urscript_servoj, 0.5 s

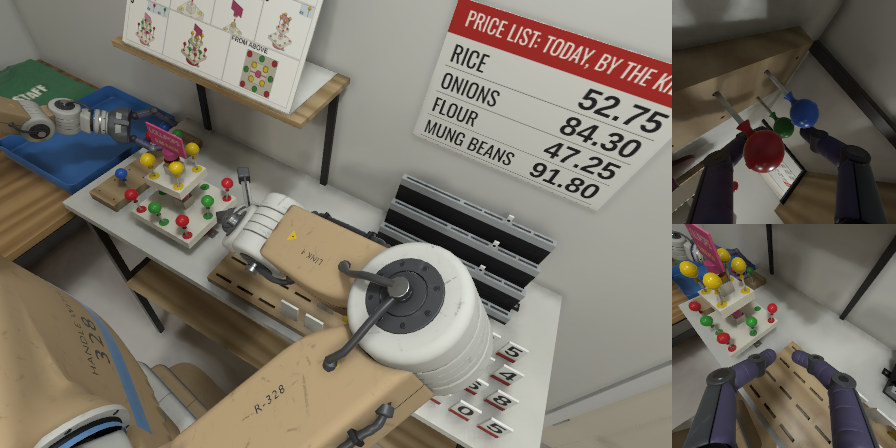R joints 124 22 -118 125 -26 -20 -136, 412 4 1071, 45 62 -64, 81 -59 0, 17, tips 0 -17 146, 0 17 146. L joints 70 68 -117 67 32 32 -40, 533 449 932, 78 -55 -30, 60 51 61, 36, tips 0 27 146, 0 -26 147. Torso joints 509. Base. Camera 118 -365 1617, 55 32 -77, 62 -78 12
servoj([2.1628, 0.3846, -2.0670, 2.1772, -0.4491, -0.3502, -2.3654]) # right
rq_move(221) # right
set_thumb([0.000, -0.017, 0.146]) # right
set_index([0.000, 0.017, 0.146]) # right
servoj([1.2156, 1.1942, -2.0483, 1.1763, 0.5623, 0.5535, -0.7008]) # left
rq_move(183) # left
set_thumb([0.000, 0.027, 0.146]) # left
set_index([0.000, -0.026, 0.147]) # left
set_torso([0.509])
set_base([0.000, 0.000, 0.0000])

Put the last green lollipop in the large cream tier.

rq_move(220) # right
set_thumb([0.000, -0.017, 0.145]) # right
servoj([1.2001, 1.1591, -2.0348, 1.1443, 0.5634, 0.5465, -0.6920]) # left
rq_move(239) # left
set_thumb([0.000, 0.017, 0.146]) # left
set_index([0.000, -0.016, 0.147]) # left
set_base([0.000, 0.000, -0.0004])
